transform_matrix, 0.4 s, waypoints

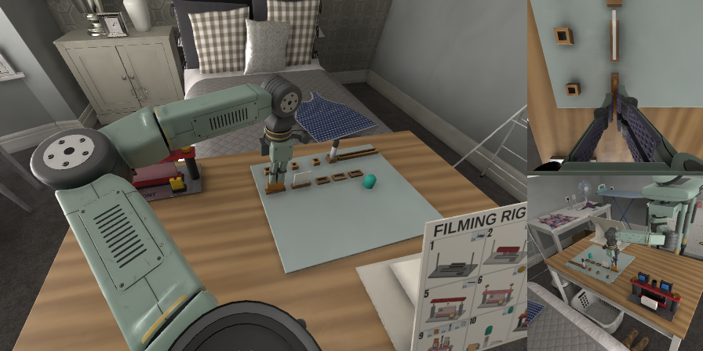R 660 -140 74, 0 0 -100, -100 -5 0, 3. Base. Head -12 46. Camera 235 -16 531, 68 -14 -72, -20 -98 0
matrix: 0.050 -0.999 0.001 0.660 -0.999 -0.050 -0.004 -0.140 0.004 0.000 -1.000 0.074; gripper: 0.003
base: 0.000 0.000 0.000
head: -0.202 0.798

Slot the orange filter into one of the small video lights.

matrix: 0.050 -0.999 0.001 0.667 -0.999 -0.050 -0.004 -0.113 0.004 -0.001 -1.000 0.139; gripper: 0.000
